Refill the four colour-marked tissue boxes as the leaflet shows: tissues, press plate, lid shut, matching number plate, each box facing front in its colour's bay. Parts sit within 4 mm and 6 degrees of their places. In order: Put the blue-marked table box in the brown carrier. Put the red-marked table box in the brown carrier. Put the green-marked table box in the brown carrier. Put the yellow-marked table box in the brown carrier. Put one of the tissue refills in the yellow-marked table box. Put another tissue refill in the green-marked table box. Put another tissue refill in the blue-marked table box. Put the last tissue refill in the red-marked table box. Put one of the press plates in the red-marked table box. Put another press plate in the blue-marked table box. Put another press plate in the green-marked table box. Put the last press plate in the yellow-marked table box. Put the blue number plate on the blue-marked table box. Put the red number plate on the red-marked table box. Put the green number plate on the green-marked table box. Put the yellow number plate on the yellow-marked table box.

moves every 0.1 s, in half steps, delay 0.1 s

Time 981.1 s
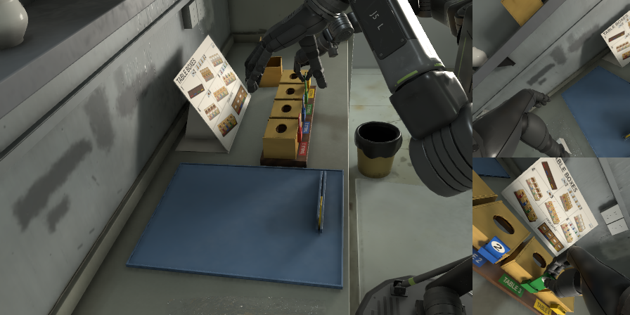C534 R545665611500597525402495518000t515540625i524554625m507554626r490542556l478542551e645606608 L514582425500600500598500478096t515512623i521394624m504394625r487393622l472396602e563583362

R503502500489500502500
R505504513479500505500t501516494m499491496
R506508519474500506500
R505512521474500506500
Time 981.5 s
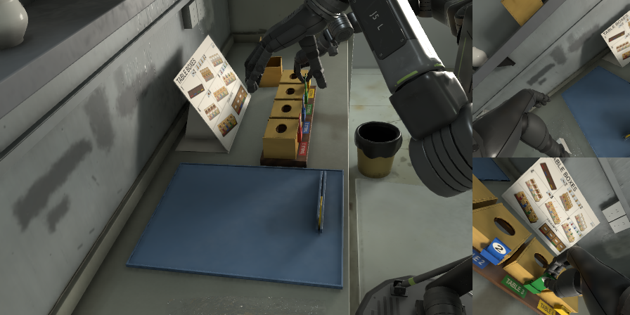C534 R545666611498598518402495518000t515540625i524554625m507554626r490542556l478542551e646605608 L514582424500600500598500478096t515512623i521394624m504394625r487393622l472396602e563583362

R506518516481500506500
R504524508489500502500
R502522504494500501500
R500516503
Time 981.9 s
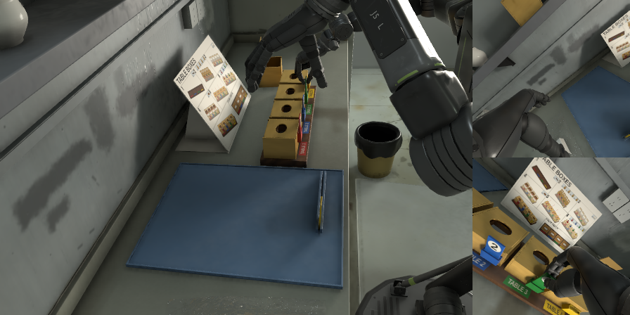C534 R546669614495600503402495519000t515540625i524554625m507554626r490542556l478542551e648605608 L514582425500600500598500478096t515512623i521394624m504394625r487393622l472396602e563583362

R502510501
R501504498
hold
hold
